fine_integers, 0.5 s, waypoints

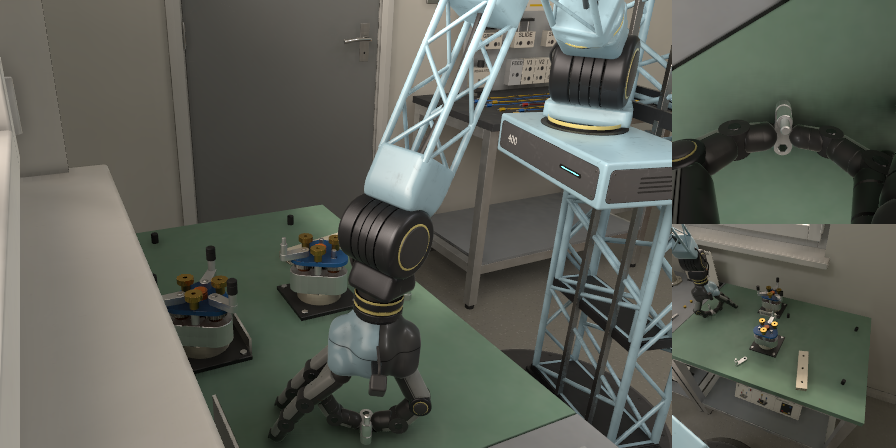R 605 421 4, 4 -1 -100, 96 -29 4, 11, tips 0 -19 157, 30 112 167, 0 15 159, -30 113 167. Base. Camera 792 1020 562, -21 -89 -40, -98 22 2
60476,42113,436,24926,18531,412,1058,0,-1881,15653,3034,11151,16687,0,1508,15887,-3034,11271,16674,0,0,0

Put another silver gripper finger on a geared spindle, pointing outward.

60299,40712,3361,24469,19176,408,0,0,-850,15090,3034,9723,17504,0,-400,14877,-3034,9954,17454,-3,0,3
